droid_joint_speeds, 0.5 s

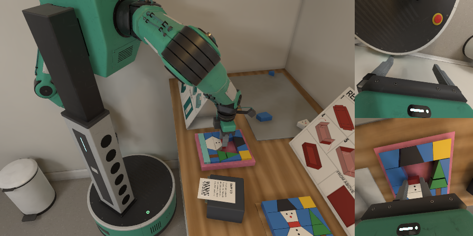R joints 78 129 -131 126 -118 47 57, 91 -564 906, -1 0 -100, -78 -63 1, 32. L joints -27 15 -26 67 1 -37 69, 84 241 467, -1 0 -100, -64 76 0, 110. Torso joints 780. Base. Camera -564 -813 1593, 63 45 -63, 55 -83 -5

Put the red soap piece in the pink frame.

[0.00, 0.00, 0.00, 0.00, 0.01, 0.00, 0.00, 0.57, 0.00, 0.00, 0.00, 0.00, 0.00, 0.00, 0.00, 0.00, 0.000, 0.000, 0.000, 0.000]
